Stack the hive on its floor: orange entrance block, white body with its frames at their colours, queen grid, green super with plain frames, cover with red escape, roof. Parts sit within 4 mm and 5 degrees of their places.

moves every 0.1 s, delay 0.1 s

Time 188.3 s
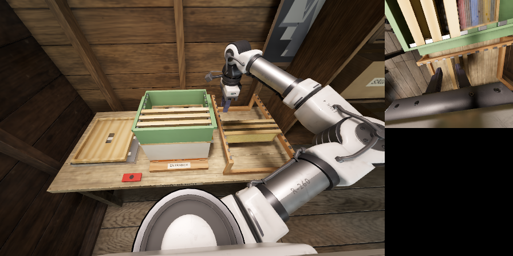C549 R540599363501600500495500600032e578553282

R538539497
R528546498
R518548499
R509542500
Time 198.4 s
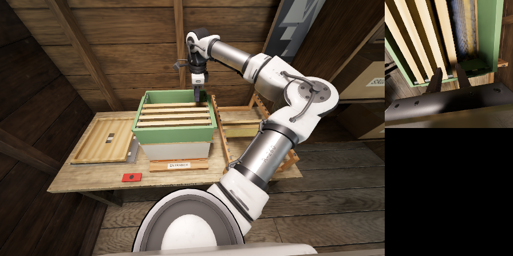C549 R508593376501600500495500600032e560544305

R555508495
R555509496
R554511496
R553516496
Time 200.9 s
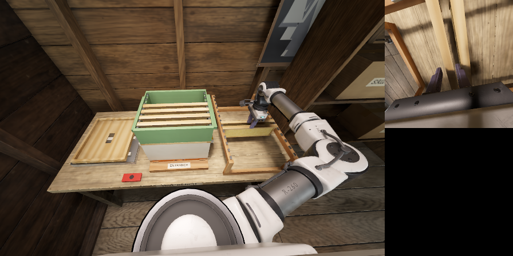C549 R585638373502600499495501600032e581572283

R500513500
hold
hold
R500500500500500500468
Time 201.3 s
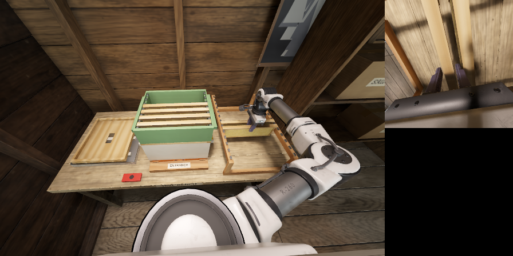C549 R586644373502600500495501600032e581574283

hold
hold
hold
hold
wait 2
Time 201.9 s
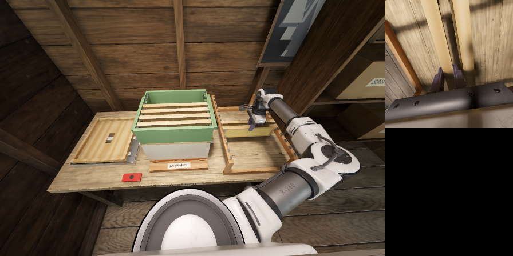C549 R586644373502600500495501600021e581574283

hold
R500486500
R500471500
R500455500
R499447500
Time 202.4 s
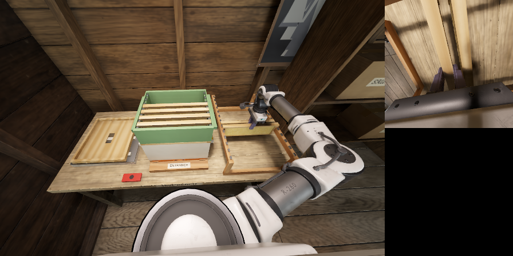C549 R586638373502600500495500600021e581572283

R500443500
R500443500
R499443500
R498443501
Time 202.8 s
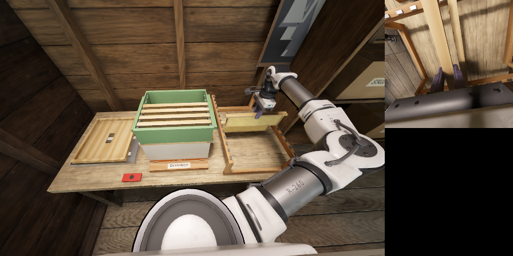C549 R585616373502600500495500600021e580561282

R493443501
R488445502
R481448503
R473452504
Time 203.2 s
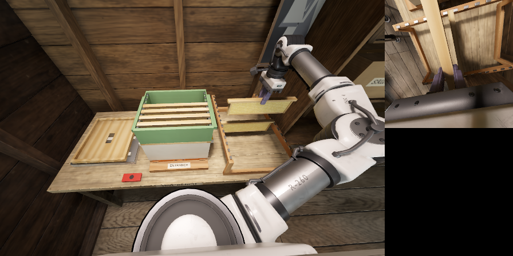C549 R583592373502600500495500600021e576549284

R463459505
R456467506
R450477508
R447486508
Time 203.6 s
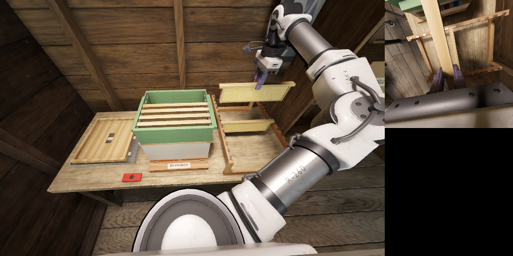C549 R568575376502600500495500600021e570541288

R444495508
R444499508
R444503508
R444505508
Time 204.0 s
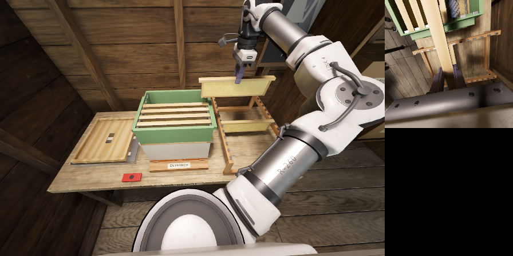C549 R545572379502600500495500600021e565537294

R444507509
R444506509
R444506508
R444506508
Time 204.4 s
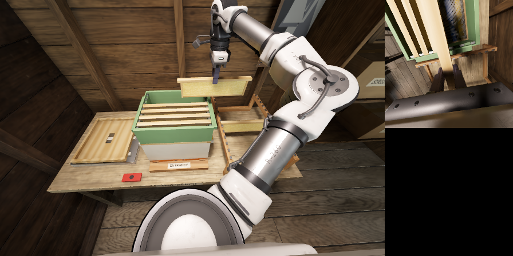C549 R522574383502600500495500600021e558537303

R444506508
R444506508
R445506508
R447506508
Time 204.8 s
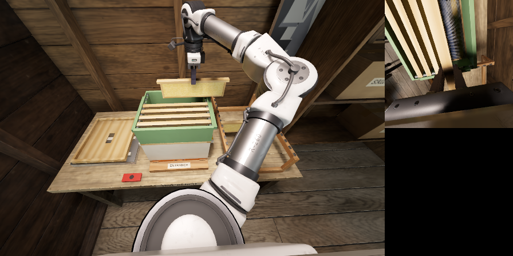C549 R499577386502600500495500600021e547537312

R456505506501501500500
R467503505
R483501502
R494500501
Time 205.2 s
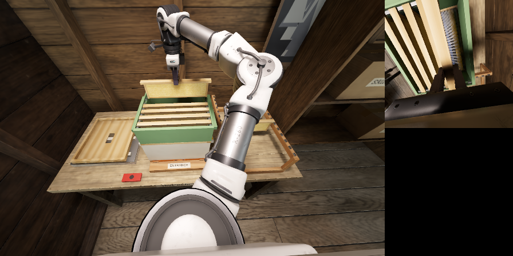C549 R480579389502600501496499600021e536538320

hold
hold
R500511499
R500524500
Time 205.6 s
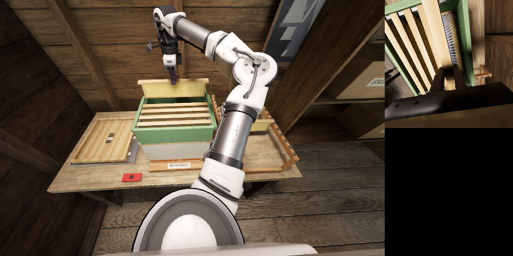C549 R479579390501600501496499600021e534538320

R501537500e509513501
R500542500500499501500e509515502
R500538500
R500528500
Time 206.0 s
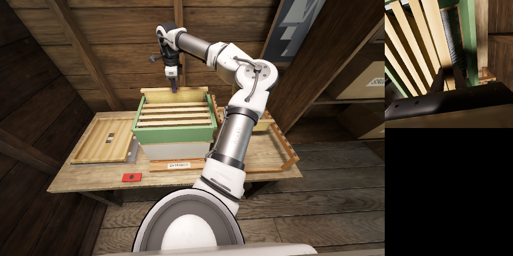C549 R479593390501600501496499600021e538543321

R500515500
hold
hold
hold
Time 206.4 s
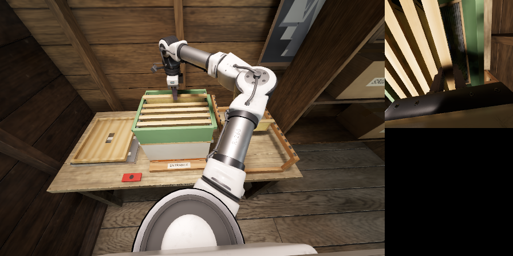C549 R479600390501600501495499600021e539546322

R500500500
R500502500499501500500
R500507500
R500512500
R500514500
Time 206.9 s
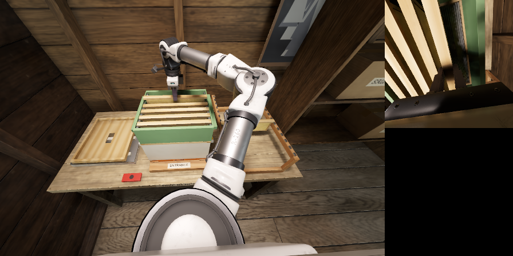C549 R479602390501600500496500600021e539547322

R500512500
R500507500
hold
hold
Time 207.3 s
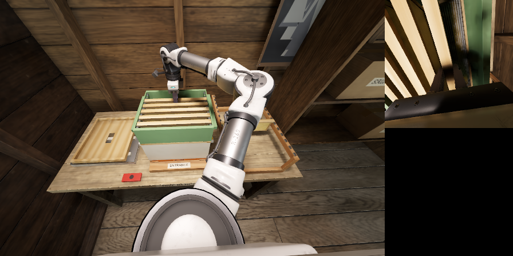C549 R479606390501600501496500600021e539549323

R500501500500500500511
hold
hold
hold
hold
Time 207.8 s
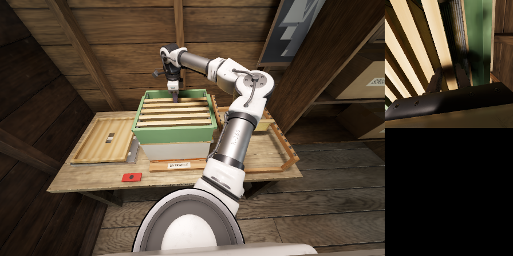C549 R479607390501600501496499600032e539549323

hold
R500493500
R500480500
R504468500
R510463499
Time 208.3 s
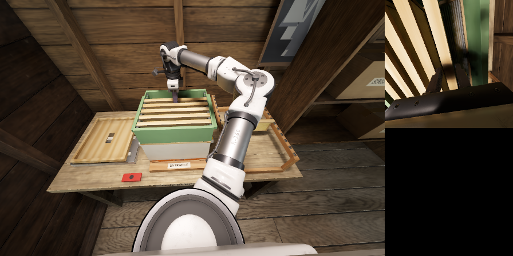C549 R479603390501600500496500600032e539548322

R520468498
R532479498
R543492497
R550502496
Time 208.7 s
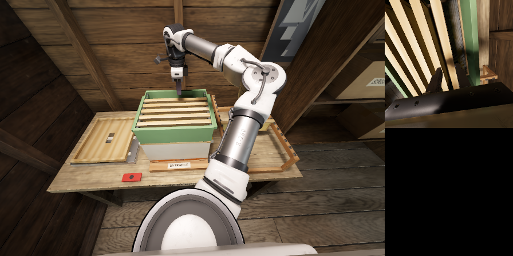C549 R487591389501600501496499600032e542542318

R554507495
R555509495
R555508496500499500500
R554508496
